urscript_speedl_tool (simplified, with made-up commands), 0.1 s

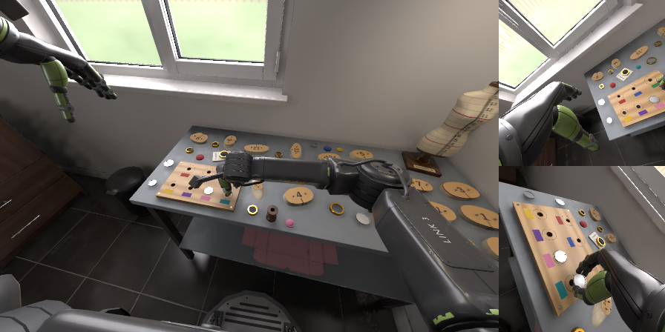R -81 471 363, -1 100 0, -40 0 92, 25, tips 15 26 124, 23 65 125, 6 67 125, -10 43 56, -22 42 51. L -361 169 370, 0 100 0, -13 0 -99, 96, tips 15 12 123, 21 -106 124, 4 -106 125, -13 -107 122, -28 -104 102. Base. Head 7 45. Camera 529, 0 70 71, 100 0 0

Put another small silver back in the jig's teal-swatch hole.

right: speedl(in_tool([0.006, -0.004, 0.051, 0.00, 0.00, 0.00]), a=5)
right: rq_move(230)
right: set_thumb([0.000, 0.000, 0.000])
right: set_index([0.000, 0.000, 0.000])
right: set_middle([0.000, 0.000, 0.000])
right: set_ring([0.000, 0.000, 0.000])
right: set_little([0.000, 0.000, 0.000])
left: speedl(in_tool([0.000, 0.000, 0.000, 0.00, 0.00, 0.00]), a=5)
left: rq_move(0)
left: set_thumb([0.000, 0.000, 0.000])
left: set_index([0.000, 0.000, 0.000])
left: set_middle([0.000, 0.000, 0.000])
left: set_ring([0.000, 0.000, 0.000])
left: set_little([0.000, 0.000, 0.000])
set_base([0.000, 0.000, 0.00])
set_head([0.00, 0.00])
